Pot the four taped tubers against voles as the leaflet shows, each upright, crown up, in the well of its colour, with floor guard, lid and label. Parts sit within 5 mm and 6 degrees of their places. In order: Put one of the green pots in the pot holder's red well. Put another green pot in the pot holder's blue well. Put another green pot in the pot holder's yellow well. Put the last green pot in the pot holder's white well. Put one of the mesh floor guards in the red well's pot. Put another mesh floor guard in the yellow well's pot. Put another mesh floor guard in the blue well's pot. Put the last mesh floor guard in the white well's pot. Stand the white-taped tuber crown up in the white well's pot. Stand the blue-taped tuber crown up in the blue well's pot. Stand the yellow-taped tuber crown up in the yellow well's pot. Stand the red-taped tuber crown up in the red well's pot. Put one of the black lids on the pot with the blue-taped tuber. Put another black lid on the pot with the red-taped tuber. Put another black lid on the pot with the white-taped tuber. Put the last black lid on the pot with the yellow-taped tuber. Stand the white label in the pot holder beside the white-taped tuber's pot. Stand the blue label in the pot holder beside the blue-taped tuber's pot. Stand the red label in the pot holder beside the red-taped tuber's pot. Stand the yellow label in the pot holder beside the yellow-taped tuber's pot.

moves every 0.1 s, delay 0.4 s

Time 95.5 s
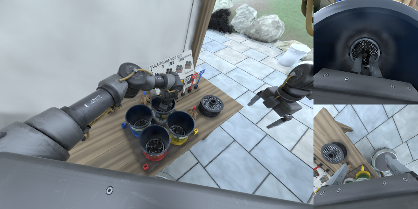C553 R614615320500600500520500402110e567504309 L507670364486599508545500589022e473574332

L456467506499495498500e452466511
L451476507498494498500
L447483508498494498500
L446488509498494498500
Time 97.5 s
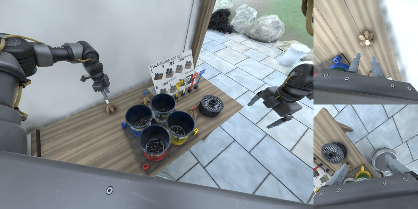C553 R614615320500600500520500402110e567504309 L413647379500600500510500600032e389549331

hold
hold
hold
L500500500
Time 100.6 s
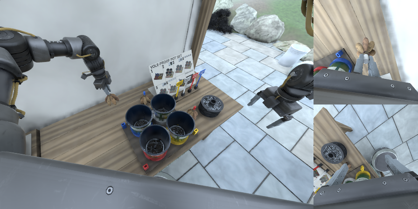C553 R614615320500600500520500402110e567504309 L422637378500600501508499600014e390544331

L553480491e538482508
L553482492e540481506
L554483492e542482504
L554484491e543487503
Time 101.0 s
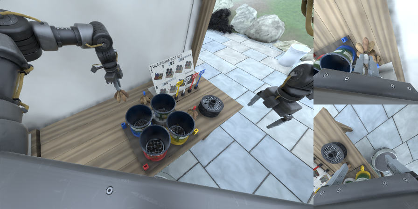C553 R614615320500600500520500402110e567504309 L443625374500600500508500600014e401536335

L554486491e543491502
L555487492
L556490491e549493498
L555495491e550494495
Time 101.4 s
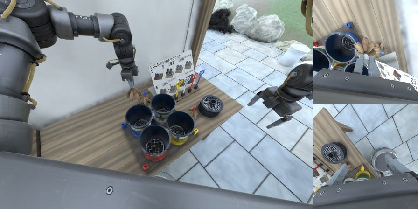C553 R614615320500600500520500402110e567504309 L465617371500600500508500600014e418528337

L551503492e548501495
L545513492e542510496
L528520495
L512521498
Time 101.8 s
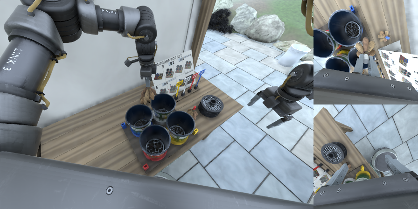C553 R614615320500600500520500402110e567504309 L489612367500600500508500600014e438524338

L502513500
L499504500
hold
hold
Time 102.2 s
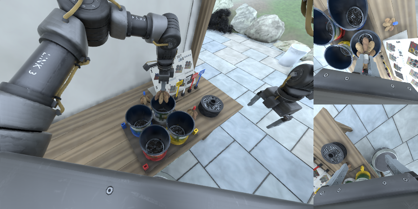C553 R613615320500600500520500402110e566504310 L507617364499600500508500600014e455527336

hold
hold
L499509500
L500520500
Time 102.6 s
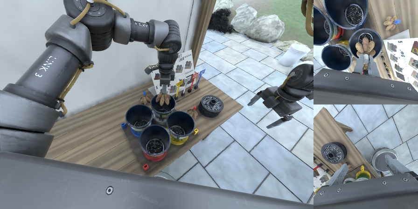C553 R614615320500600500520500402110e567504309 L508620364500600500508500600014e457530336

L500532500
L501540501
L500545500
L500547500
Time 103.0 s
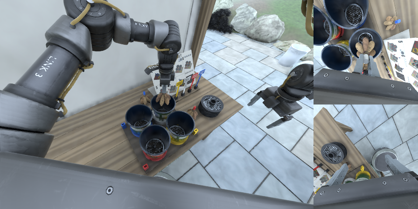C553 R614615320500600500520500402110e567504309 L508621364500600500508500600014e456531337

L500547500e508532500
L500545499e509529499
L500537499
L500527500
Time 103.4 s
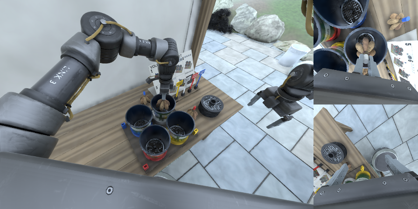C553 R614615320500600500520500402110e567504309 L508638364500600500508500600014e458543338

L499516500
L500509499500500500515
L500503500500500500511
hold
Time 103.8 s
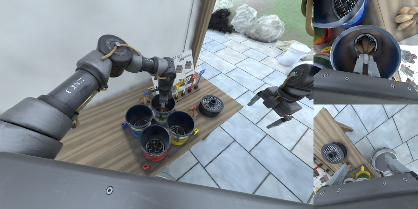C553 R614615320500600500520500402110e567504309 L508657364500600500508500600014e462556338

hold
hold
hold
hold
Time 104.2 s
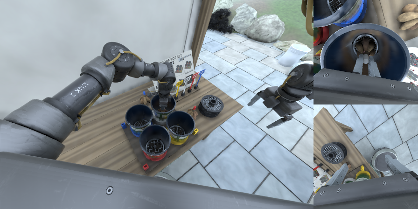C553 R614615320500600500520500402110e567504309 L508662364500600500508500600023e463559338

L500500499500500500506
hold
L500500500
hold
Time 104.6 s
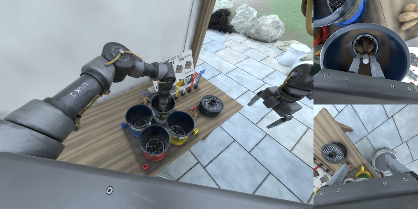C553 R614615320500600500520500402110e567504309 L508662364500600500508500600026e463560337

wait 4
L499499499
hold
hold
hold
L500488500
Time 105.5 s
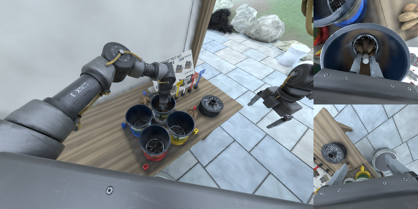C553 R614615320500600500520500402110e567504309 L508662364500600500508500600025e463560338

L499475499
L493462499
L484458497500502500500
L471460496500504500500
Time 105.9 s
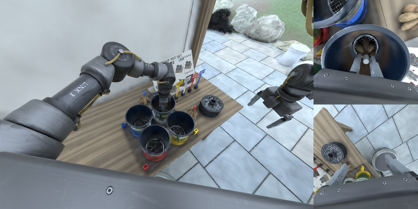C553 R614615320500600500520500402110e567504309 L508662364500600500508500600025e462559338

L460467494500505500500e455468505
L452473493499505500500e452469502
L450477492499506500500
L449481492499506500500
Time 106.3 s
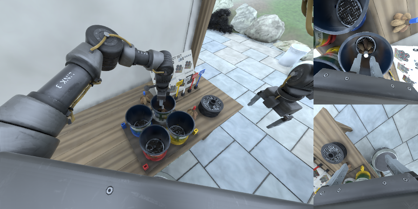C553 R613615320500600500520500402110e567504309 L505648364500600500509500600025e456549340

L449483491500506500500
L447485491500506500500
L447486492499507501500
L447488492499507501500e454486486
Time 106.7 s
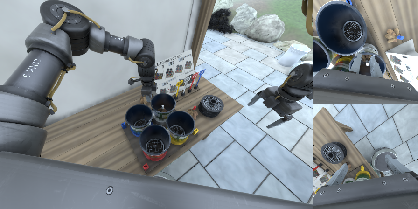C553 R614615320500600500520500402110e567504309 L484634360500600500518499598025e436536341

L447488492500506500500e453486482
L448488491500506500500
L447488491499506500500e451498478
L447488492499506501500e450502476
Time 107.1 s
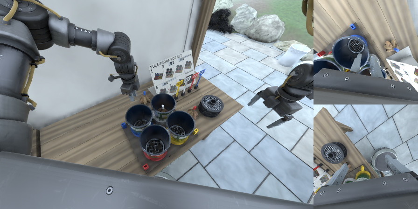C553 R614615320500600500520500402110e567504309 L462628357500600500528500596025e414530337

L447489492500506501500
L448488492500507500500
L450488492500506500500
L458490492500505501500
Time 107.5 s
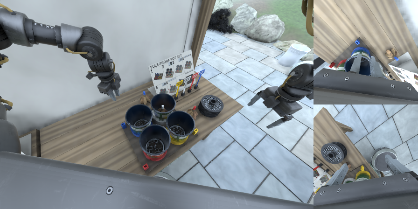C553 R614615320500600500520500402110e567504309 L439623354501600500536500593025e393526329

L467493494500504501500
L482496497
hold
hold
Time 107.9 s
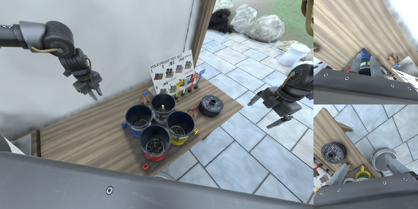C553 R614615320500600500520500402110e567504309 L417618350501600500544499590025e374527316

hold
hold
hold
B500500502
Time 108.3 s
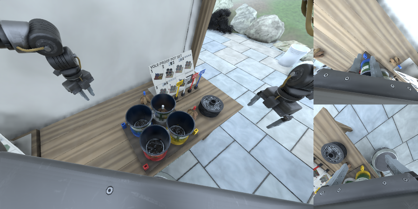C553 R614615320500600500520500402110e567504309 L411617349500600501547499588025e368527310

B500500507
B500500514
B500500522
L498500499 B500500530
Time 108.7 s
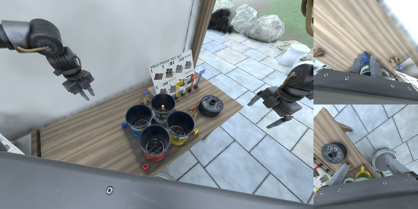C553 R614615320500600500520500402110e567504310 L411617349500600500547500588025e368527311

R498499500 B500500538
B500500544
R499500501 B500500551
B500500556
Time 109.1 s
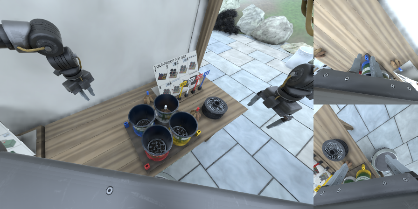C553 R613615320500600500520500402110e566504309 L411617349500600500547500588025e368527310

R500500500 B500500563
L499500499 B500500567
R499499500 B500500572
B500500575
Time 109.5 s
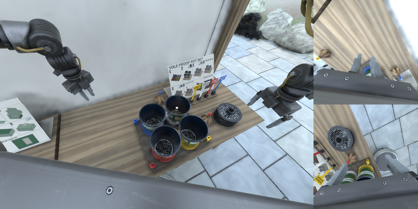C553 R613615320500600500520500402110e569504308 L410617349500600500547500588025e370527313

B500500579
B500500582
B500500583
L499500499 B499500585
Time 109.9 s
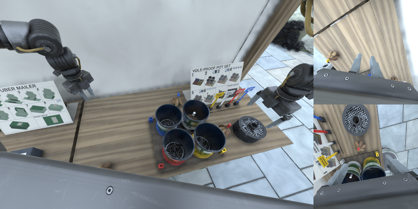C553 R613615320500600500520500402110e569504307 L410617349500600500547500588025e370527314

B499500585
B500500585
B500500585
R500500500 B500500583
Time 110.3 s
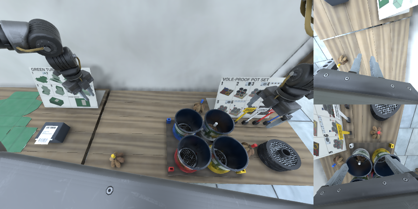C553 R613615320500600500520500402110e569504307 L410617349500600500547500588025e370527314

L501499500 B500500581
B500500577
B500500572
B500500569
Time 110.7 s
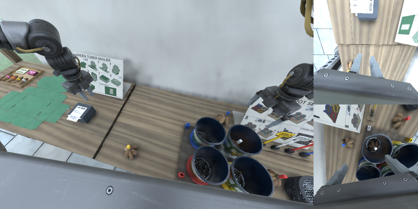C553 R613615320500600500520500402110e569504307 L410617349500600500547500588025e370527314

B499500564
B499500560
R501500499 L501500500 B500500553
B500500546
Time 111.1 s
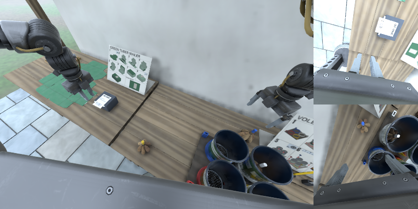C553 R613615320500600500520500402110e569504308 L410617349500600500547499588025e370527313

B500500539
R501501499 B500500532
L501499500 B500500525
R501500499 L501499500 B500500517
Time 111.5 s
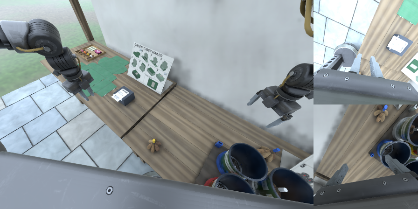C553 R613615320500600500520500402110e568504308 L411617349500600501547499588025e369527312

R502500499 L502499500 B500500509
R502500499 B497500503
L501500500 B488500501
B474500500
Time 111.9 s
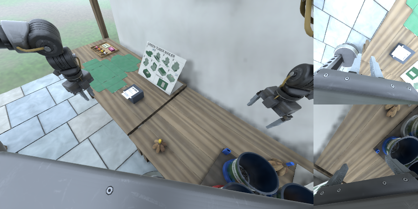C553 R613615320500600500520500402110e567504309 L410617349500600500547499588025e368527311

B459500501
B448500501
B442500502
B440500502
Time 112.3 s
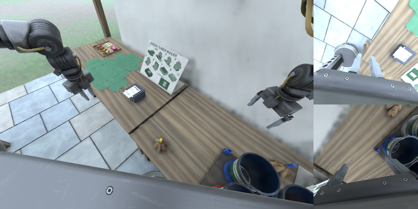C553 R614615319500600500520500402110e567504309 L411617348500600500547500588025e368527310

B442500502
B447500501
B457500500
B470500500
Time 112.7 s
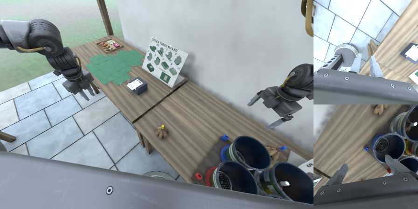C553 R614615320500600500520500402110e568504314 L411617349500600501547499588025e369527315

B485500500
hold
hold
hold
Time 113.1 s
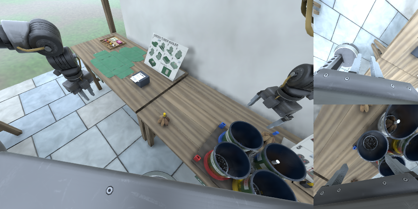C553 R614615320500600501520501402110e567504312 L411617349500600501547499588025e368527313

hold
hold
hold
hold
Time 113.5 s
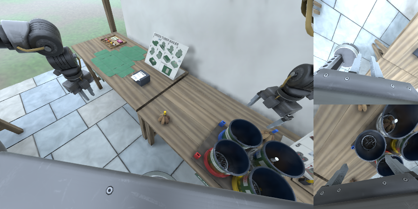C553 R614615319500600500520500402110e567504309 L411617349500600500547500588025e368527309

hold
R513506502500497500460
R527510500500493500460e518520510
R539515500500490500460
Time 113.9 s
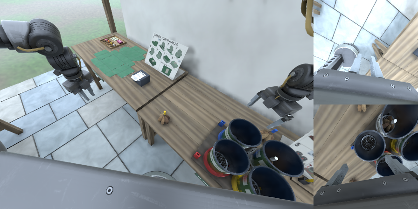C553 R614615320500600500520500402110e567504310 L411617349500600501547499588025e368527311

R546518501500489500460
R549520502500488500460
R549520502500487500460
R549519501501488500500
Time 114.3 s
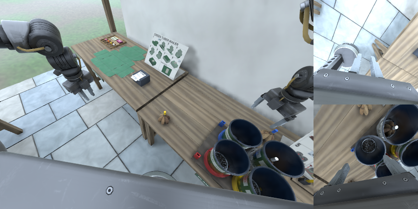C553 R621617320500600500527500404093e571508311 L411617349500600500547499588025e368527311

R548519501501488499500
R547522501500488499500
R547525502500488499500
R544528502501489500500
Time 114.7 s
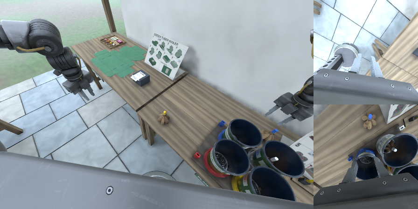C553 R641626321499600499544500410042e588519313 L411617349500600500547500588025e368527310

R541531502501490500500
R535536501501491499500
R526538501501493499500
R515534501501496499500
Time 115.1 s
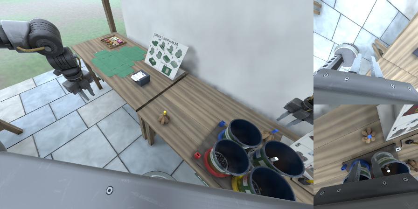C553 R661636321500600499559499419032e607532309 L411617349500600500547499588025e368527310

R506525501
R501513501e502514499
R499504501e499508501
Re499502501
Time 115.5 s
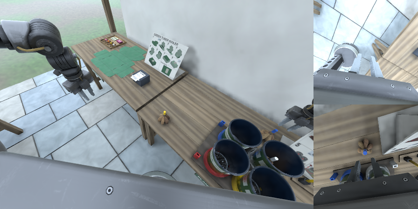C553 R675651321500600499568499427032e622549302 L411617349500600500547500588025e368527310

hold
R500501500
R501508502
R501515503500500501500e505520494
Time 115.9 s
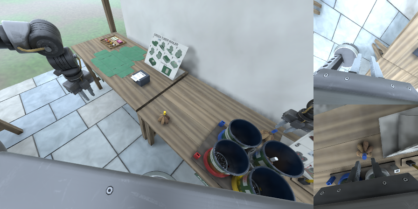C553 R676656322500600500569499427032e624556300 L411617349500600500547500588025e368528310

R501519503e504526492
R501520502e504525492
R500517501e504518494
R499513499501500500468e502515496
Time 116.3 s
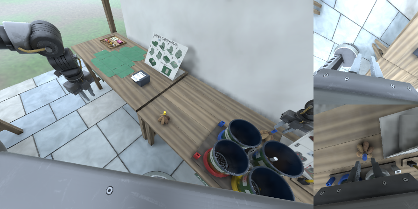C553 R676659322500600500569500427032e625558300 L411618349500600500547500588025e368528311

R500506500e500509497
R500502501e501503499
R500501500
hold
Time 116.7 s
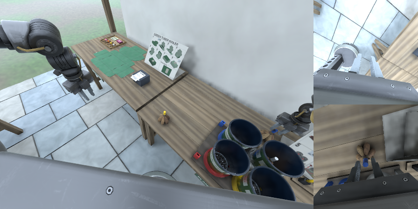C553 R676666323499600500569500427032e626567297 L411617349500600500547500588025e368527310

hold
hold
hold
R500488500
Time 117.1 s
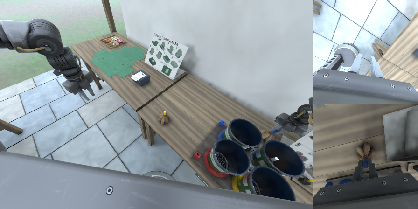C553 R676667323500600500569500427015e627569297 L411617349500600500547500588025e368527310

R499475500
R497461500
R494452499
R489448499499499500500
R485449498
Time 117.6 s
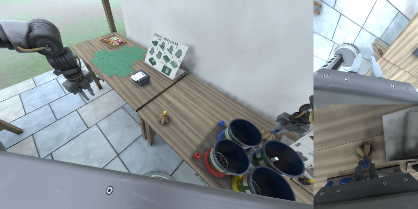C553 R676664323500600501569501427015e626568297 L411617349500600500547500588025e368527310

R480452497
R475455496
R468459495
R462463494
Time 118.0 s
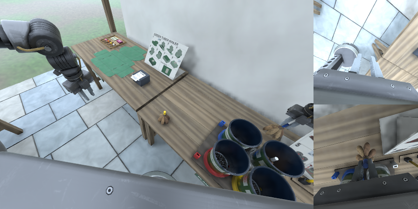C553 R673644323500600501569500428015e620553304 L411617349500600500547500588025e368527310

R457469493e458465511
R453475493e456467509
R451481492e454478509
R450485492e452485508
